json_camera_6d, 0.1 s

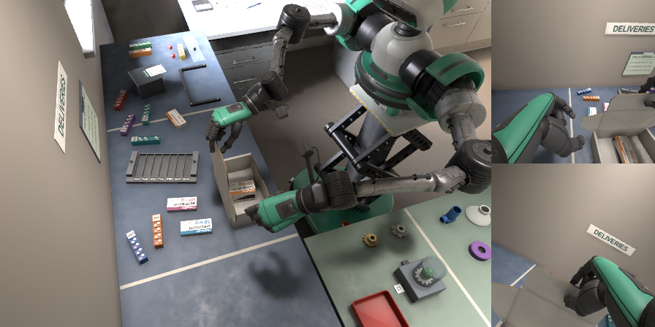R -76 -41 884, -34 80 49, -86 -6 -50, 6, tips 15 30 124, 16 59 126, 6 43 74, -10 40 66, -22 39 60. L 32 102 799, -31 11 94, 86 -40 33, 22, tips 15 -21 124, 15 -72 125, 6 -43 74, -10 -40 66, -22 -39 59. Base. Camera 922, 1 -63 -78
{"right": {"position": [-0.076, -0.041, 0.884], "rotation": [0.375, 0.591, -0.714, -0.864, -0.057, -0.500], "gripper": 0.006, "thumb": [0.015, 0.030, 0.124], "index": [0.016, 0.059, 0.126], "middle": [0.006, 0.043, 0.074], "ring": [-0.010, 0.040, 0.066], "little": [-0.022, 0.039, 0.060]}, "left": {"position": [0.032, 0.102, 0.799], "rotation": [-0.412, -0.911, -0.033, 0.855, -0.399, 0.331], "gripper": 0.022, "thumb": [0.015, -0.021, 0.124], "index": [0.015, -0.072, 0.125], "middle": [0.006, -0.043, 0.074], "ring": [-0.010, -0.040, 0.066], "little": [-0.022, -0.039, 0.059]}, "base": [0.000, 0.000, 0.000]}

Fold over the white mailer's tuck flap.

{"right": {"position": [-0.076, -0.041, 0.885], "rotation": [0.375, 0.590, -0.715, -0.863, -0.059, -0.501], "gripper": 0.000, "thumb": [0.015, 0.034, 0.124], "index": [0.017, 0.052, 0.126], "middle": [0.006, 0.044, 0.074], "ring": [-0.010, 0.040, 0.066], "little": [-0.021, 0.038, 0.060]}, "left": {"position": [0.032, 0.102, 0.799], "rotation": [-0.411, -0.911, -0.033, 0.856, -0.398, 0.331], "gripper": 0.021, "thumb": [0.015, -0.021, 0.124], "index": [0.015, -0.072, 0.125], "middle": [0.007, -0.043, 0.075], "ring": [-0.010, -0.040, 0.066], "little": [-0.021, -0.039, 0.059]}, "base": [0.000, 0.000, 0.000]}
